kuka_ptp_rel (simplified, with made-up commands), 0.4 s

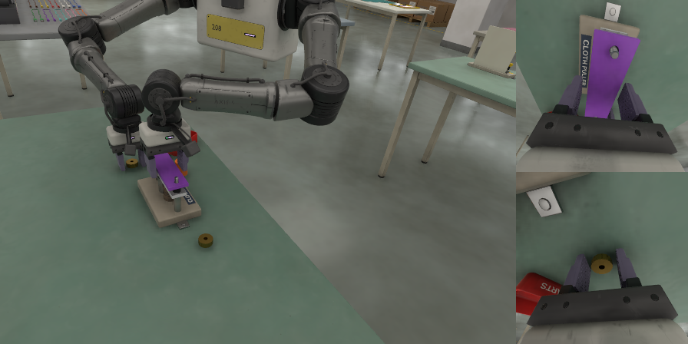R joints 69 20 -93 88 70 -80 11, 511 -42 15, 0 0 -100, 86 -51 0, 43. L joints 70 29 -77 87 73 -91 -64, 571 138 103, 0 -1 -100, 86 -50 0, 59. Torso joints 380. Base. Camera 1062 594 539, -75 -36 -55, -48 87 9

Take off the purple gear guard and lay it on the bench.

R: PTP_REL {A1 2.62, A2 0.67, A3 0.45, A4 2.46, A5 2.26, A6 -1.84, A7 1.16}
L: PTP_REL {A1 0.04, A2 -0.02, A3 -0.06, A4 -0.04, A5 0.07, A6 -0.17, A7 0.01}
L: GRIP(19.0)
